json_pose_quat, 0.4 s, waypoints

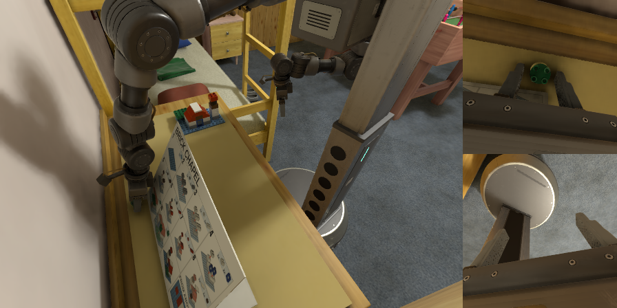R 230 16 21, -11 -14 -98, 67 -74 3, 110. L 173 765 30, 9 27 -96, 95 -32 0, 50. Base. Camera -339 788 665, 54 -43 -72, -64 -77 -1
{"right": {"position": [0.230, 0.016, 0.021], "rotation": [0.044, 0.929, 0.358, -0.079], "gripper": 0.110}, "left": {"position": [0.173, 0.765, 0.030], "rotation": [0.082, -0.805, -0.577, -0.115], "gripper": 0.050}, "base": [0.000, 0.000, 0.000]}

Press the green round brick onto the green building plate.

{"right": {"position": [0.231, 0.016, 0.021]}, "left": {"position": [0.173, 0.766, 0.029], "rotation": [0.082, -0.805, -0.577, -0.114], "gripper": 0.000}}
